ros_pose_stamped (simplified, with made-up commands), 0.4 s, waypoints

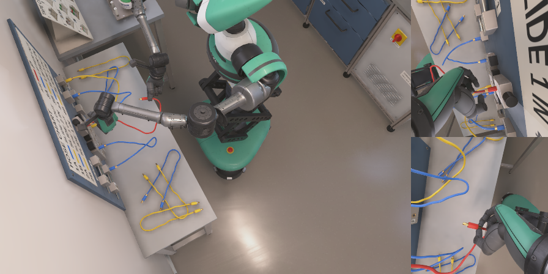R 428 -47 944, 50 61 -61, -9 -66 -74, 0, tips 18 37 105, 19 52 107, 6 45 62, -10 43 56, -22 42 51. L 660 -2 1074, 41 -71 -57, 14 -57 81, 10, tips 18 -29 106, 18 -65 107, 7 -43 74, -10 -41 65, -21 -39 59. Base. Camera 499 672 2209, -15 -33 -93, -88 48 -2
right_pose: {position: {x: 0.4278, y: -0.0474, z: 0.9438}, orientation: {x: -0.884, y: 0.148, z: -0.221, w: 0.384}}
right_gripper: {position: 0.0000}
right_thumb: {thumb_x: 0.0184, thumb_y: 0.0371, thumb_z: 0.1054}
right_index: {index_x: 0.0195, index_y: 0.0520, index_z: 0.1067}
right_middle: {middle_x: 0.0064, middle_y: 0.0451, middle_z: 0.0624}
right_ring: {ring_x: -0.0104, ring_y: 0.0431, ring_z: 0.0557}
right_little: {little_x: -0.0219, little_y: 0.0416, little_z: 0.0508}
left_pose: {position: {x: 0.6605, y: -0.0015, z: 1.0739}, orientation: {x: 0.873, y: 0.156, z: 0.157, w: 0.435}}
left_gripper: {position: 0.0101}
left_thumb: {thumb_x: 0.0177, thumb_y: -0.0291, thumb_z: 0.1062}
left_index: {index_x: 0.0177, index_y: -0.0653, index_z: 0.1072}
left_middle: {middle_x: 0.0066, middle_y: -0.0430, middle_z: 0.0744}
left_ring: {ring_x: -0.0100, ring_y: -0.0406, ring_z: 0.0651}
left_little: {little_x: -0.0214, little_y: -0.0389, little_z: 0.0594}
base: {forward: 0.0000, left: 0.0000, turn_left: 0.000}

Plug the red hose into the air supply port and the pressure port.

right_pose: {position: {x: 0.5527, y: -0.0037, z: 0.8786}, orientation: {x: -0.867, y: 0.183, z: -0.208, w: 0.414}}
right_thumb: {thumb_x: 0.0201, thumb_y: 0.0581, thumb_z: 0.0920}
right_index: {index_x: 0.0234, index_y: 0.0323, index_z: 0.0928}
right_middle: {middle_x: 0.0064, middle_y: 0.0449, middle_z: 0.0631}
right_ring: {ring_x: -0.0106, ring_y: 0.0427, ring_z: 0.0558}
right_little: {little_x: -0.0213, little_y: 0.0408, little_z: 0.0514}
left_pose: {position: {x: 0.5399, y: 0.0432, z: 1.1154}, orientation: {x: 0.884, y: 0.121, z: 0.137, w: 0.430}}
left_gripper: {position: 0.0137}
left_thumb: {thumb_x: 0.0167, thumb_y: -0.0261, thumb_z: 0.1062}
left_index: {index_x: 0.0168, index_y: -0.0672, index_z: 0.1072}
left_middle: {middle_x: 0.0066, middle_y: -0.0431, middle_z: 0.0748}
left_ring: {ring_x: -0.0100, ring_y: -0.0406, ring_z: 0.0662}
left_little: {little_x: -0.0210, little_y: -0.0392, little_z: 0.0589}
base: {forward: -0.0001, left: 0.0001, turn_left: 0.000}
